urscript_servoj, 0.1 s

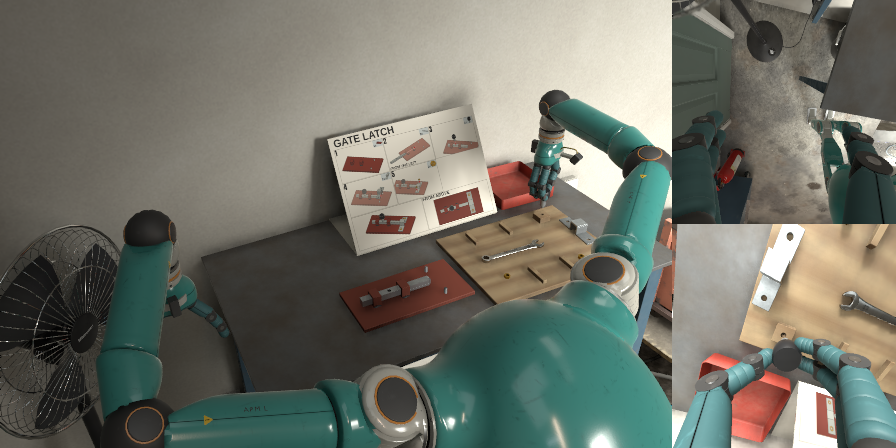R joints 115 94 -87 64 104 -95 -110, 518 -567 98, -2 0 -100, -27 96 0, 21, tips 0 -18 144, 12 19 146, -12 20 146. L joints 149 109 -96 106 -68 109 -60, 400 422 207, 0 0 -100, 0 -100 0, 126, tips 0 75 145, 12 -74 147, -12 -74 147. Torso joints 385. Base. Camera -406 544 942, 73 -40 -55, -51 -86 -7
servoj([2.0010, 1.6388, -1.5110, 1.1157, 1.8105, -1.6534, -1.9217]) # right
rq_move(213) # right
set_thumb([0.000, -0.018, 0.144]) # right
set_index([0.012, 0.019, 0.146]) # right
set_middle([-0.012, 0.020, 0.146]) # right
servoj([2.5932, 1.8959, -1.6787, 1.8488, -1.1834, 1.9078, -1.0545]) # left
rq_move(0) # left
set_thumb([0.000, 0.075, 0.145]) # left
set_index([0.012, -0.074, 0.147]) # left
set_middle([-0.012, -0.074, 0.147]) # left
set_torso([0.385])
set_base([0.000, 0.000, 0.0000])

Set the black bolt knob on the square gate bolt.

servoj([2.0114, 1.6552, -1.4855, 1.2355, 1.8074, -1.6617, -1.9349]) # right
rq_move(243) # right
set_thumb([0.000, 0.010, 0.128]) # right
set_index([0.012, -0.007, 0.135]) # right
set_middle([-0.012, -0.005, 0.135]) # right
servoj([2.5931, 1.8964, -1.6789, 1.8485, -1.1837, 1.9076, -1.0553]) # left
